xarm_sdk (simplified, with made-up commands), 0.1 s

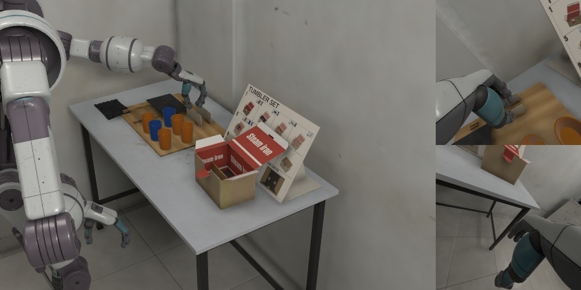R 170 -189 685, 0 1 -100, 91 -42 0, 97, tips 22 -1 153, 30 117 154, 6 117 154. L 695 331 846, 1 -3 -100, -99 -12 0, 20, tips 21 -38 154, 34 -78 155, 9 -78 154. Base. Camera -42 -1665 1926, 33 79 -52, 92 -40 -1
right.set_servo_cartesian([170.4, -189.5, 684.8, -179.9, -0.4, 64.9])
right.set_gripper_position(695)
right.move_thumb(21.7, -1.0, 153.2)
right.move_index(29.8, 116.6, 154.5)
right.move_middle(5.9, 117.0, 154.4)
left.set_servo_cartesian([694.9, 330.6, 845.8, -179.8, -1.8, -82.9])
left.set_gripper_position(145)
left.move_thumb(21.1, -37.6, 153.6)
left.move_index(33.8, -78.3, 154.7)
left.move_middle(9.2, -78.3, 154.4)
base.move(0.0, 0.0, 0.0)

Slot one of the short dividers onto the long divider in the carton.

right.set_servo_cartesian([170.3, -189.5, 684.6, -179.9, -0.4, 64.9])
right.set_gripper_position(698)
right.move_index(29.7, 116.2, 154.7)
right.move_middle(5.9, 117.1, 154.4)
left.set_servo_cartesian([701.4, 381.5, 833.8, -179.7, -0.7, -82.9])
left.move_thumb(21.2, -37.5, 153.5)
left.move_index(33.8, -78.4, 154.7)
left.move_middle(9.2, -78.4, 154.3)
base.move(0.0, 0.1, 0.0)
